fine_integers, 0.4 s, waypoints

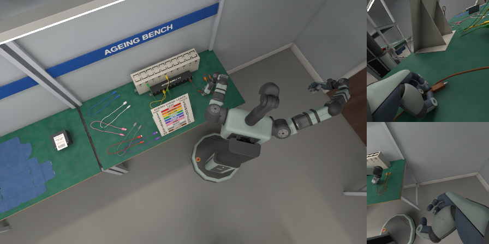R 447 -432 1146, -53 60 -60, 82 18 -54, 10, tips 14 23 91, 14 55 91, 6 37 62, -8 34 56. L 425 305 799, -2 44 -90, 100 2 -1, 0, tips 15 -32 89, 16 -47 90, 6 -36 57, -9 -34 51. Base. Camera -414 322 2523, 30 4 -95, 22 -97 2
44685,-43246,114613,-15800,-15466,-606,1010,1439,2308,9075,1448,5505,9146,564,3651,6212,-843,3354,5562,42506,30466,79893,-19490,-19763,-4373,0,1528,-3197,8897,1622,-4702,8997,557,-3648,5714,-867,-3390,5134,0,0,0

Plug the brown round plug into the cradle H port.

44702,-43218,114620,-15808,-15469,-594,1004,1412,2241,9108,1437,5544,9142,563,3630,6189,-845,3353,5571,42464,30518,79814,-19485,-19769,-4357,0,1625,-3941,8599,1688,-3987,8696,557,-3651,5449,-868,-3502,4807,0,1,1
